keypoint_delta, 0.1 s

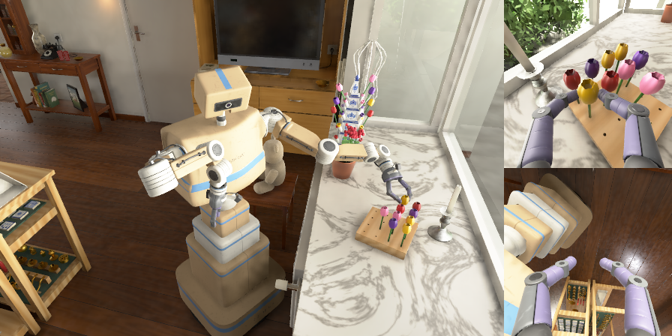R -156 873 943, -14 99 7, -18 5 -98, 36, tips 0 -27 146, 0 26 147. L 636 954 1133, 26 46 -85, -96 1 -29, 26, tips 0 22 145, 0 -20 146. Base. Camera 1110, -1 56 83, 100 2 0

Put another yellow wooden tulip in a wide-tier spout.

R500500500499500496500500504t500499500i500500500 L499475501515501504486501495t500490497i500515495 B500500500
